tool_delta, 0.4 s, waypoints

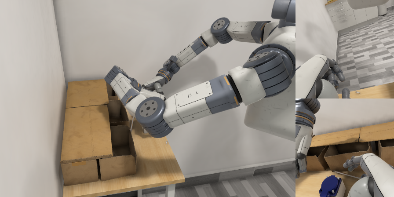R 22 541 909, 5 60 -80, -99 -8 -12, 91, tips 15 -6 124, 23 99 125, 6 100 125, -10 40 66, -21 39 59. L 51 523 769, 26 94 -21, -89 15 -42, 6, tips 18 -32 106, 18 -62 108, 6 -43 74, -10 -40 66, -21 -39 60. Camera 620, 1 49 87, 100 -2 0

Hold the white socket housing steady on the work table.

R497502508508492501500t500500500m500500500r500500500l501500501 L493493511493500511501t500500500i500500500m500500500r500500500l500500500
